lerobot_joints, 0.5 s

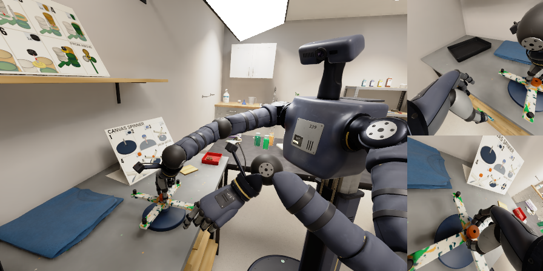R joints 81 -4 -87 42 51 -108 124, 655 -79 93, 0 0 -100, 14 -99 0, 39, tips 15 20 124, 23 74 125, 7 74 126, -10 41 66, -21 39 59. L joints 40 37 -35 117 33 -82 77, 569 142 152, 17 -47 -87, -94 -34 0, 55, tips 15 1 125, 15 -94 125, 6 -44 74, -10 -40 66, -22 -39 60. Torso joints 714. Camera 694 555 512, -28 -92 -28, -96 28 2
{"right_j1.pos": 80.9, "right_j2.pos": -3.6, "right_j3.pos": -86.6, "right_j4.pos": 41.9, "right_j5.pos": 50.6, "right_j6.pos": -107.8, "right_j7.pos": 123.7, "right_grip.pos": 41, "right_thumb_x.pos": 15.1, "right_thumb_y.pos": 20.0, "right_thumb_z.pos": 124.4, "right_index_x.pos": 23.3, "right_index_y.pos": 74.0, "right_index_z.pos": 125.0, "right_middle_x.pos": 6.7, "right_middle_y.pos": 73.8, "right_middle_z.pos": 125.7, "right_ring_x.pos": -10.2, "right_ring_y.pos": 40.8, "right_ring_z.pos": 65.6, "right_little_x.pos": -21.4, "right_little_y.pos": 39.4, "right_little_z.pos": 59.1, "left_j1.pos": 39.6, "left_j2.pos": 37.3, "left_j3.pos": -35.4, "left_j4.pos": 117.4, "left_j5.pos": 32.6, "left_j6.pos": -82.3, "left_j7.pos": 77.3, "left_grip.pos": 57, "left_thumb_x.pos": 14.9, "left_thumb_y.pos": 0.8, "left_thumb_z.pos": 124.5, "left_index_x.pos": 14.7, "left_index_y.pos": -94.3, "left_index_z.pos": 125.5, "left_middle_x.pos": 6.1, "left_middle_y.pos": -43.8, "left_middle_z.pos": 73.8, "left_ring_x.pos": -10.1, "left_ring_y.pos": -39.8, "left_ring_z.pos": 65.9, "left_little_x.pos": -21.6, "left_little_y.pos": -39.2, "left_little_z.pos": 59.8, "t1.pos": 713.7}

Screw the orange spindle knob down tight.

{"right_j1.pos": 83.0, "right_j2.pos": 12.8, "right_j3.pos": -93.0, "right_j4.pos": 72.4, "right_j5.pos": 48.2, "right_j6.pos": -91.1, "right_j7.pos": 102.2, "right_grip.pos": 41, "right_thumb_x.pos": 15.5, "right_thumb_y.pos": 20.0, "right_thumb_z.pos": 124.4, "right_index_x.pos": 23.3, "right_index_y.pos": 74.1, "right_index_z.pos": 125.0, "right_middle_x.pos": 6.8, "right_middle_y.pos": 73.9, "right_middle_z.pos": 125.7, "right_ring_x.pos": -10.2, "right_ring_y.pos": 40.3, "right_ring_z.pos": 66.1, "right_little_x.pos": -21.5, "right_little_y.pos": 39.4, "right_little_z.pos": 58.7, "left_j1.pos": 39.5, "left_j2.pos": 37.4, "left_j3.pos": -35.4, "left_j4.pos": 117.4, "left_j5.pos": 32.7, "left_j6.pos": -82.1, "left_j7.pos": 77.3, "left_grip.pos": 57, "left_thumb_x.pos": 15.0, "left_thumb_y.pos": 1.1, "left_thumb_z.pos": 124.4, "left_index_x.pos": 14.8, "left_index_y.pos": -94.5, "left_index_z.pos": 125.4, "left_middle_x.pos": 6.1, "left_middle_y.pos": -43.5, "left_middle_z.pos": 73.6, "left_ring_x.pos": -10.1, "left_ring_y.pos": -39.9, "left_ring_z.pos": 66.0, "left_little_x.pos": -21.4, "left_little_y.pos": -39.2, "left_little_z.pos": 59.9, "t1.pos": 714.0}
